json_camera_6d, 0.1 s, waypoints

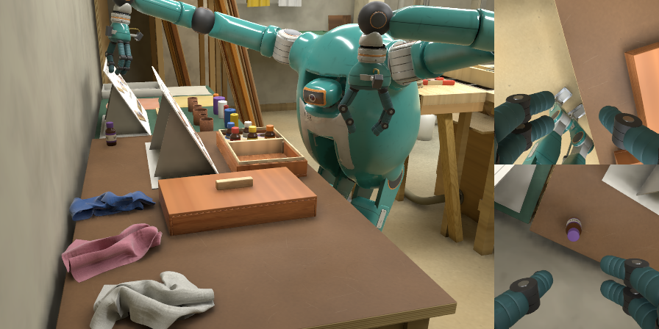R -431 -314 1570, -15 97 21, 70 25 -66, 39, tips 0 -29 146, 12 28 147, -12 28 147. L 266 -85 1080, -1 94 35, -100 -3 6, 37, tips 0 28 146, 12 -26 147, -12 -26 147. Base. Camera 502, 0 -94 -34
{"right": {"position": [-0.431, -0.314, 1.570], "rotation": [0.694, -0.050, 0.718, 0.705, 0.254, -0.663], "gripper": 0.039, "thumb": [0.000, -0.029, 0.146], "index": [0.012, 0.028, 0.147], "middle": [-0.012, 0.028, 0.147]}, "left": {"position": [0.266, -0.085, 1.080], "rotation": [-0.065, 0.344, -0.937, -0.998, -0.035, 0.057], "gripper": 0.037, "thumb": [0.000, 0.028, 0.146], "index": [0.012, -0.026, 0.147], "middle": [-0.012, -0.026, 0.147]}, "base": [0.000, 0.000, 0.000]}

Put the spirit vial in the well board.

{"right": {"position": [-0.448, -0.274, 1.575], "rotation": [0.679, -0.050, 0.732, 0.719, 0.245, -0.650], "gripper": 0.039, "thumb": [0.000, -0.028, 0.146], "index": [0.012, 0.027, 0.147], "middle": [-0.012, 0.027, 0.147]}, "left": {"position": [0.266, -0.085, 1.080], "rotation": [-0.065, 0.337, -0.939, -0.998, -0.032, 0.058], "gripper": 0.037, "thumb": [0.000, 0.028, 0.146], "index": [0.012, -0.026, 0.146], "middle": [-0.012, -0.026, 0.147]}, "base": [0.000, 0.000, 0.000]}
